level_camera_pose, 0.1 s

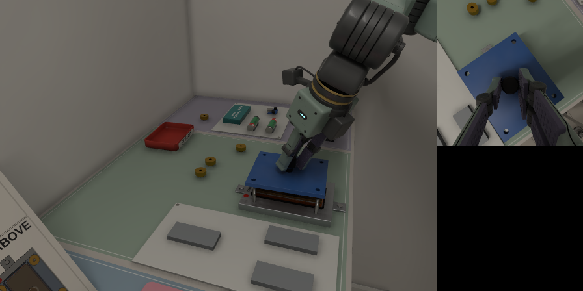R 119 294 510, -24 91 35, 81 0 58, 23. Camera 1204, -1 46 89, 100 3 0
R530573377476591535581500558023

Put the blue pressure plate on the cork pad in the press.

R531574377476591535582500557012
